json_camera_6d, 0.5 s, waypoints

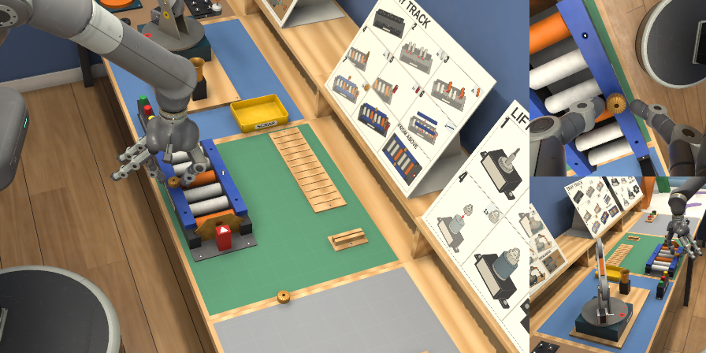R -207 0 1696, -8 72 69, -99 -12 0, 32, tips 0 -29 176, 30 122 159, 0 26 178, -30 122 159. Base. Camera 1238, 1 -73 -68
{"arm": {"position": [-0.207, 0.000, 1.696], "rotation": [-0.085, 0.683, -0.726, -0.993, -0.120, 0.003], "gripper": 0.032, "thumb": [0.000, -0.029, 0.176], "index": [0.030, 0.122, 0.159], "middle": [0.000, 0.026, 0.178], "ring": [-0.030, 0.122, 0.159]}, "base": [0.000, 0.000, 0.000]}

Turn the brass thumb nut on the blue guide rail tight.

{"arm": {"position": [-0.207, 0.000, 1.696], "rotation": [-0.048, 0.684, -0.727, -0.995, -0.096, -0.024], "gripper": 0.024, "thumb": [0.000, -0.024, 0.176], "index": [0.030, 0.125, 0.156], "middle": [0.000, 0.022, 0.178], "ring": [-0.030, 0.126, 0.157]}, "base": [0.000, 0.000, 0.001]}
